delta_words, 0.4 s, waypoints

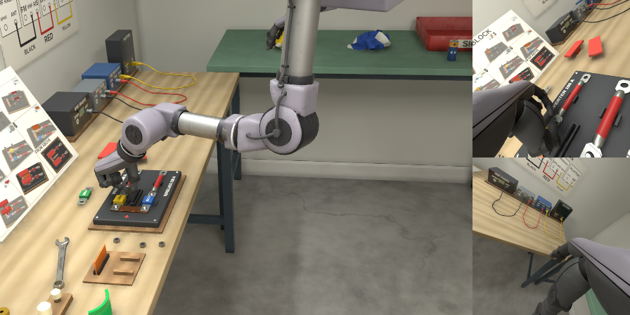R 149 521 1805, 0 100 0, -86 0 50, 96, tips 15 -12 123, 26 105 124, 5 106 125, -16 106 122, -40 102 103. L -291 670 1136, 0 100 0, 86 0 -52, 5, tips 17 -32 109, 22 -59 110, 5 -45 63, -12 -43 56, -28 -40 51. Base. Camera 704, -1 46 89, 100 3 0

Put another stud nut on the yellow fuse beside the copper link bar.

R right 0 L up 10 tipaway 0 open 3t499502500i500497500m500501506r500501505l500501504 B500500500
